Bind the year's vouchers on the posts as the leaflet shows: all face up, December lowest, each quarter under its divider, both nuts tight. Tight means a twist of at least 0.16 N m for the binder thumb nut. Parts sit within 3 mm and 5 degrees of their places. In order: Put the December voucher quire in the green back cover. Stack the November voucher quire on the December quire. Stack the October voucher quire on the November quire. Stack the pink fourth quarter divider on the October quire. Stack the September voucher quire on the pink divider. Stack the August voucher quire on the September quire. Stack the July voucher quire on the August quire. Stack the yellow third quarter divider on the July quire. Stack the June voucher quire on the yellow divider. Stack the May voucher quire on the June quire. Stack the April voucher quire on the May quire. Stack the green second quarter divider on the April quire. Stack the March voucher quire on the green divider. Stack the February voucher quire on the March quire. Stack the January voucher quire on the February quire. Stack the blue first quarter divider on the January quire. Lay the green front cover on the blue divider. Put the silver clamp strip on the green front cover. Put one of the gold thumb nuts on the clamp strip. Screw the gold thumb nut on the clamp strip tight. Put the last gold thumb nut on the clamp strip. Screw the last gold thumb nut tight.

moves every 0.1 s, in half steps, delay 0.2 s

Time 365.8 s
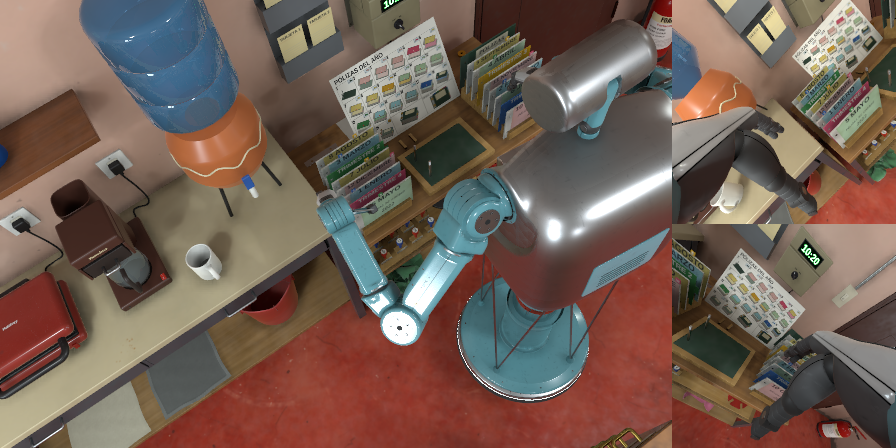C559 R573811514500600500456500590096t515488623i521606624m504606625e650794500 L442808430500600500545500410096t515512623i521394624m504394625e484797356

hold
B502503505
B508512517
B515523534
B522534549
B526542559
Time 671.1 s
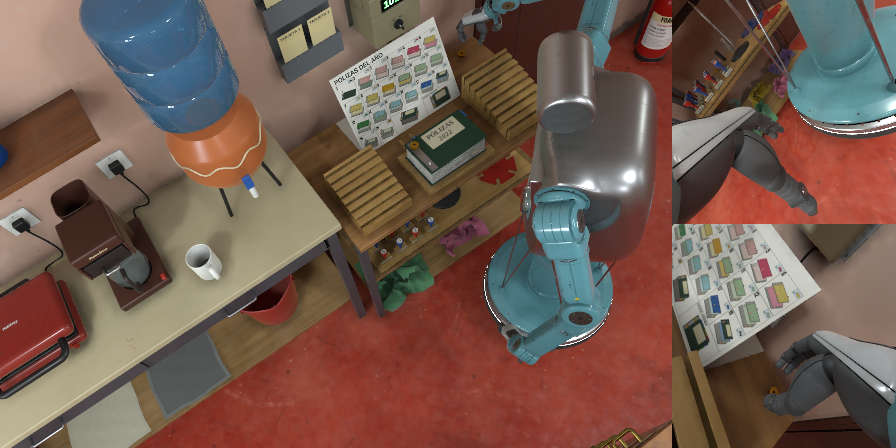C559 R551857626500600500413500550042t515518624i524575626m507576626e637785593 L564976389504599487532486406096t515512623i521394624m504394625e595861381

R487562557500512500500
R493586531502506500500
R497598512
R500594502
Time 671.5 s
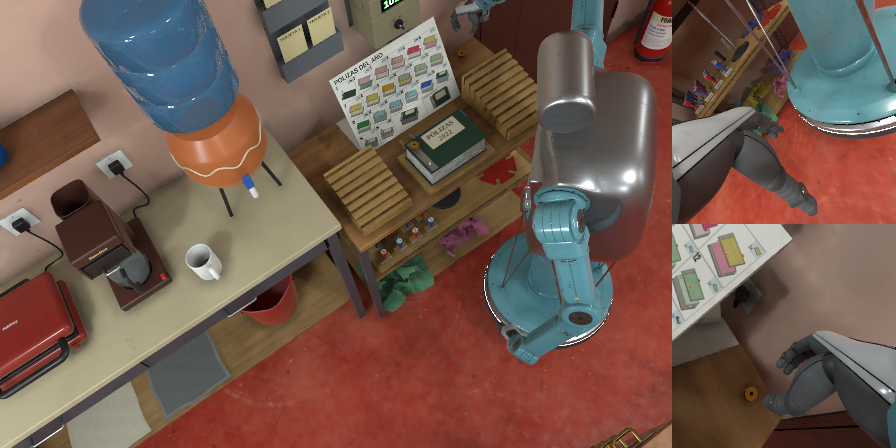C559 R547865643500600499420501560042t515518624i524575626m507576626e627793596 L564976389504599487532486406096t515512623i521394624m504394625e595861381

R502576500
R502550500
R500524500
hold
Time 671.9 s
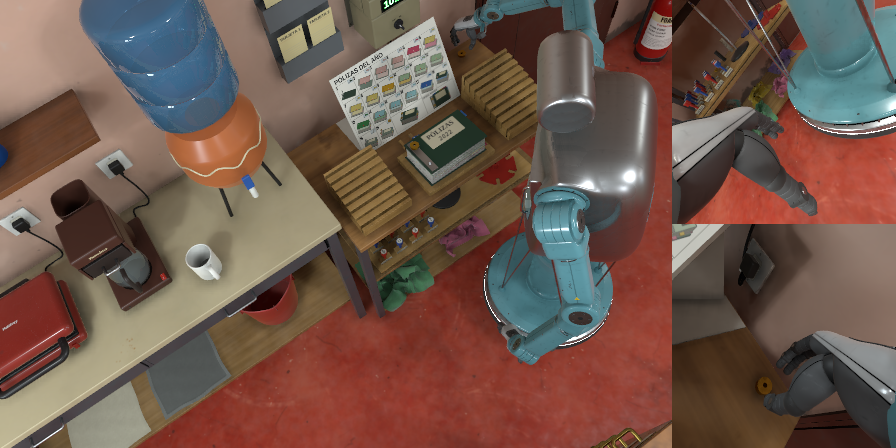C559 R547883644500600500420500560042t515518624i524575626m507576626e620800598 L564976389504599487532486406096t515512623i521394624m504394625e595861381

hold
R494516503
R488532505
R490538505
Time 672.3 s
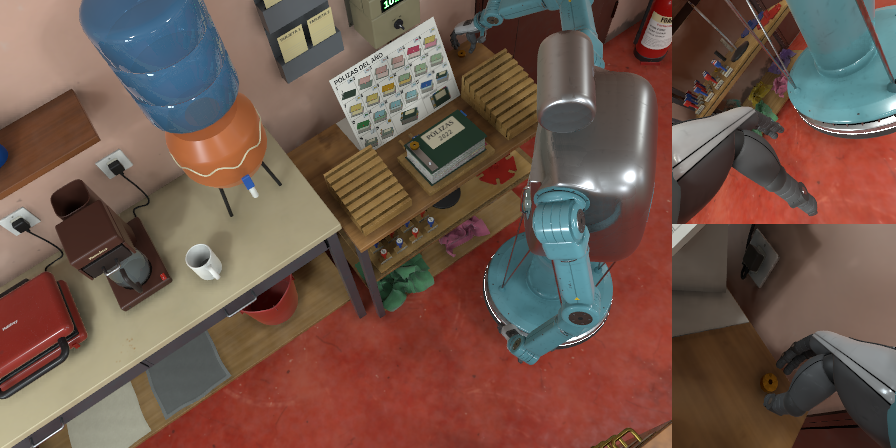C559 R547887644500600500420500560042t515518624i524575626m507576626e619801598 L564976389504599487532486406096t515512623i521394624m504394625e595861381

R498532502
R500518500
R500506500
hold
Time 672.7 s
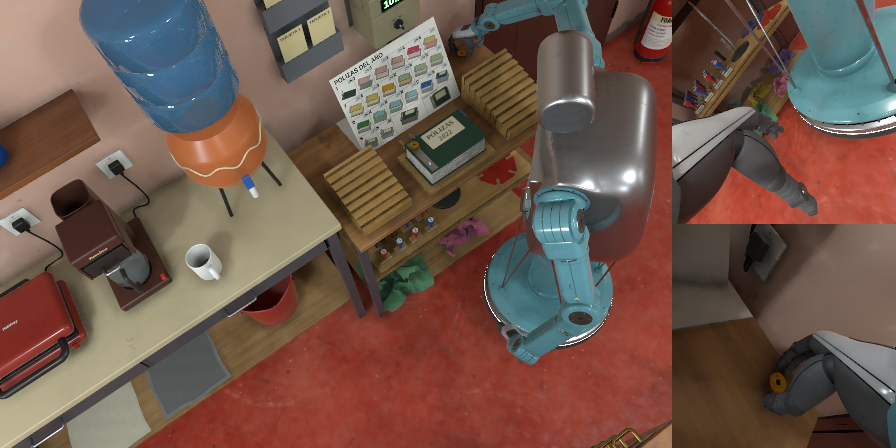C559 R545893645500600500420500560042t515518624i524575626m507576626e615806597 L564976389504599487532486406096t515512623i521394624m504394625e595861381

hold
Rt500505500i499493500m500494500
Rt500511500i499488500m500488500
Rt500511500i500487500m500487500
Rt500510500i500494499m500494499
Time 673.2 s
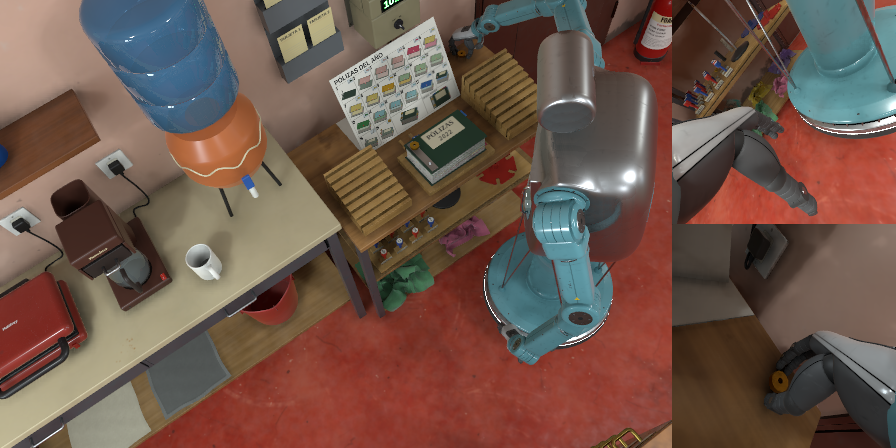C559 R545894645500600500420500560036t515521624i524571626m507572626e615806597 L564976389504599487532486406096t515512623i521394624m504394625e595861381

Rt500499500
Rt501505498i499497499m500496498
Rt501511496i499494498m499494497
Rt501515495i499493498m499493497
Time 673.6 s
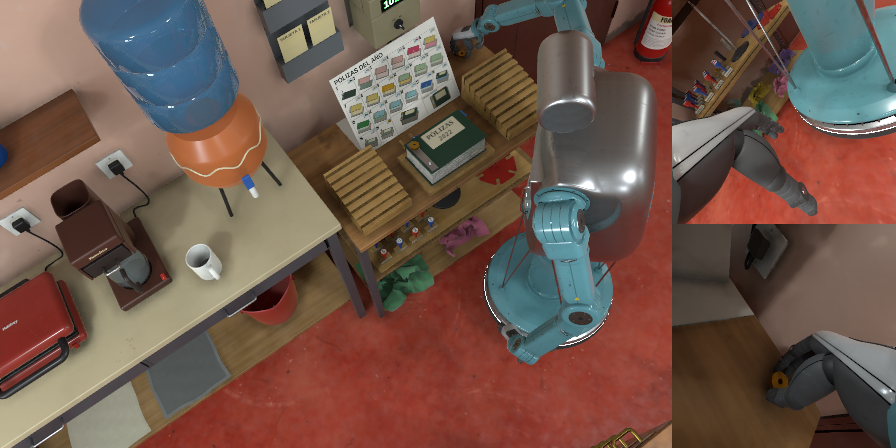C559 R546894645500600500420500560024t515526625i524564625m507565625e615806597 L564976389504599487532486406096t515512623i521394624m504394625e595861381

R500488500t501514496
R500470500i499493498m500493498
R500448500t501514497
R500430500
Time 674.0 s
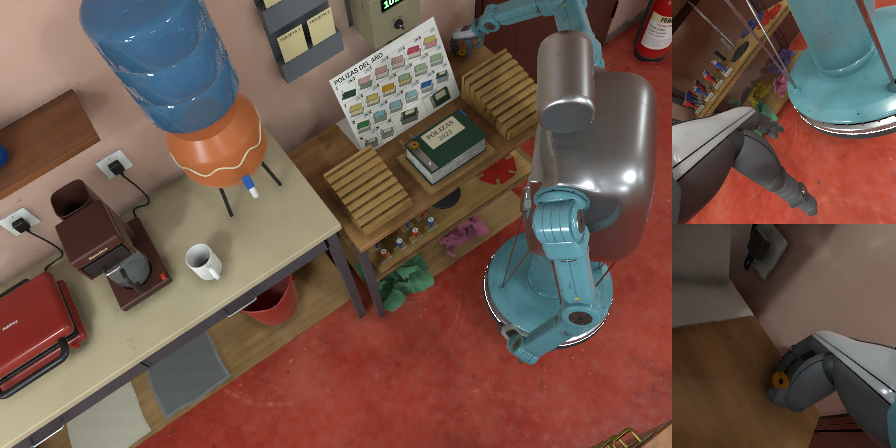C559 R546893645500600500420500560021t516528624i524563625m506564625e615806597 L564976389504599487532486406096t515512623i521394624m504394625e595861381

R500422500
R500420500
R500420498500498500500
R499418494
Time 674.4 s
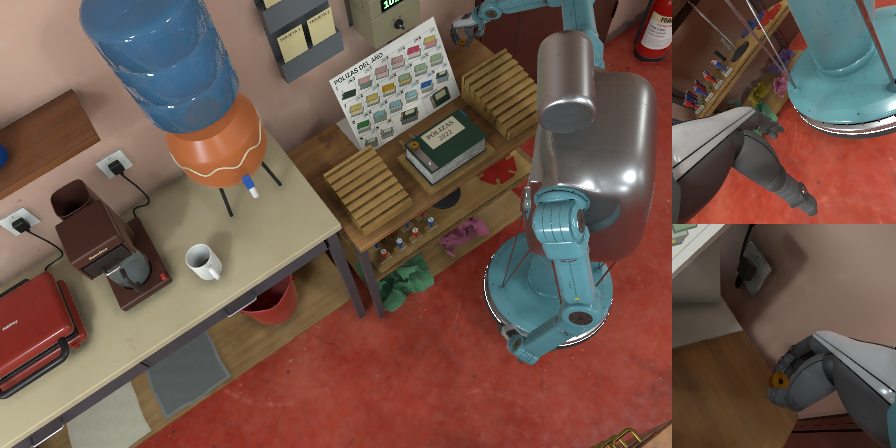C559 R546878645500600500420500560021t515528624i524563625m506564625e620799598 L564976389504599487532486406096t515512623i521394624m504394625e595861381

R502424478500494500500
R504436451500486500500e539474490
R507454427498476500500e543478488
R508474409498472500500
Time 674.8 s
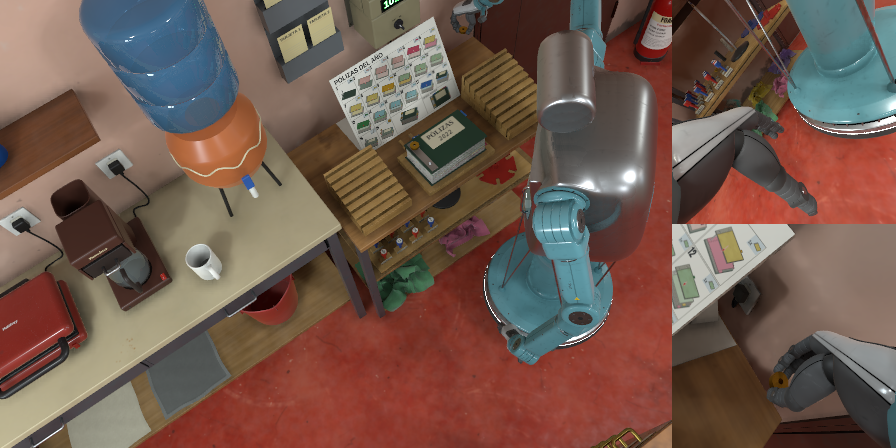C559 R546861642500600501418499557021t515528624i524563625m506564625e626793597 L564976389504599487532486406096t515512623i521394624m504394625e595861381

R509484399498470500500
R510492393500468498500
R508492395500468498500
R508492395498468500500
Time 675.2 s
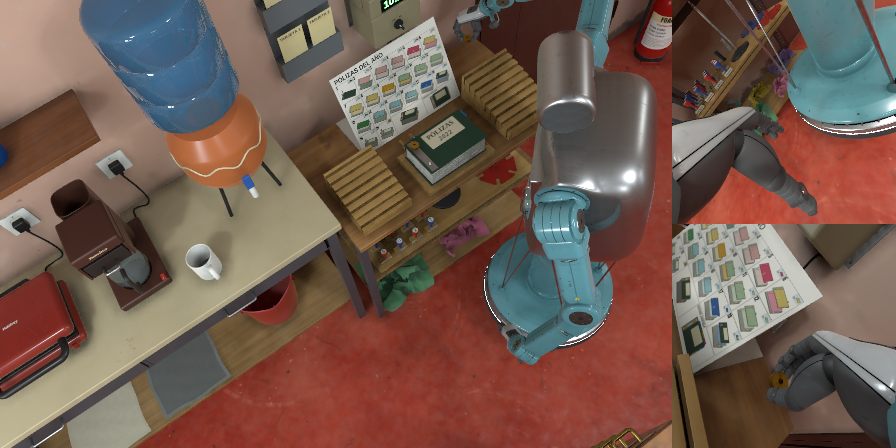C559 R547856622500600501408500540021t515528624i524563625m506564625e635787593 L564976389504599487532486406096t515512623i521394624m504394625e595861381

R506492395498468500500
R504492393498466500500
R496494394498464500500e504504498
R486494397498464500500
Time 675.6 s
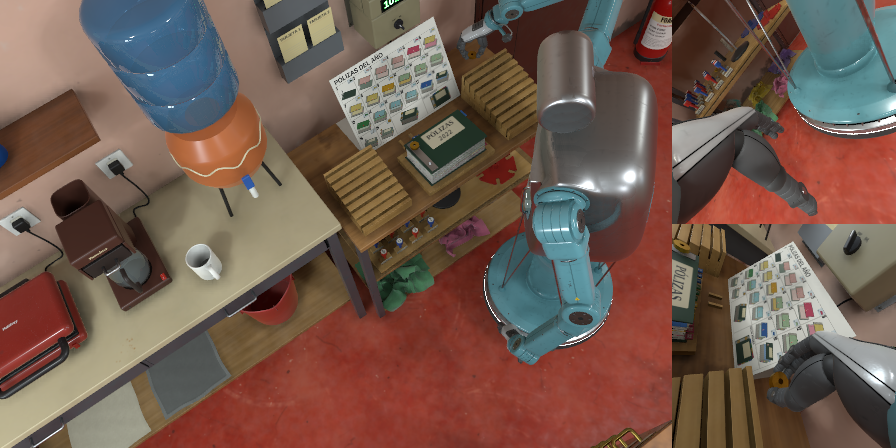C559 R549854600500600501401500517021t515528624i524563625m506564625e641783590 L564976389504599487532486406096t515512623i521394624m504394625e595861381

R477498400498462498500
R469500402498462498500
R463502409498462500500
R458502414498462500500
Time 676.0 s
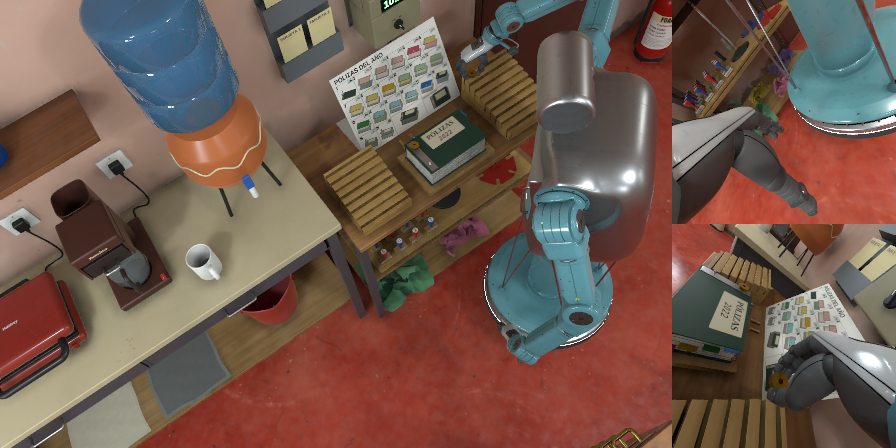C559 R546853579500600501401500490021t515528624i524563625m506564625e639785591 L564976389504599487532486406096t515512623i521394624m504394625e595861381

R454504416498462500500
R450504416500462500500
R450504418500462500500t500514496
R450504418498462500500e406544507
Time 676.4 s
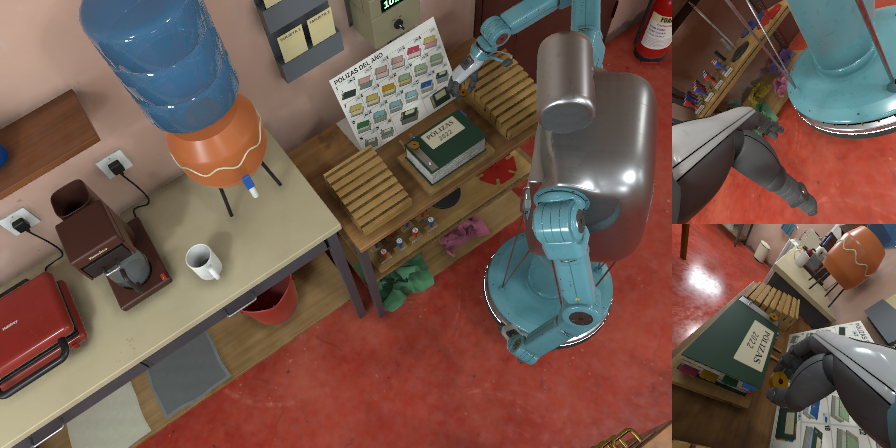C559 R536854560500600500407500463021t515528624i524563625m506564625e626792597 L564976389504599487532486406096t515512623i521394624m504394625e595861381

R452504418498462502500
R452502418500462502500
R452504418500462500500
R450504418500462500500
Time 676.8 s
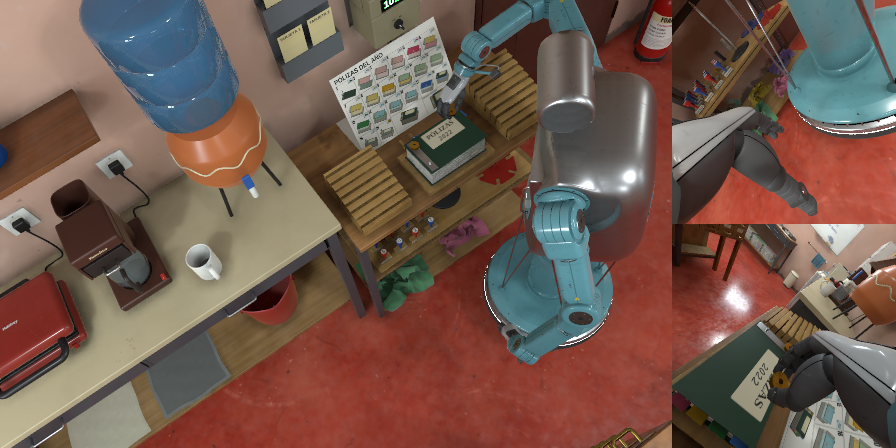C559 R526855543500600500421500438021t515528624i524563625m506565625e606802598 L564976389504599487532486406096t515512623i521394624m504394625e595861381

R450504416500464500500
R452502416500464500500
R452506420500464502500e405518453
R455510422498464502500e413514448
